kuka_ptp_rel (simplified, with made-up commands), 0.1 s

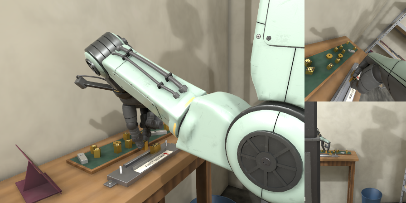R joints 25 0 115 -38 -100 62, 411 -285 65, 0 -3 -100, -15 -99 3, 1, tips 19 43 148, 21 71 150, 8 54 76, -14 51 68. Torso joints 694. Base. Camera 153 254 285, 38 -91 -19, -93 -37 -6

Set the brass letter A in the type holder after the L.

PTP_REL {A1 -0.22, A2 -0.06, A3 -0.26, A4 -0.36, A5 -0.01, A6 0.50}
GRIP(0.0)
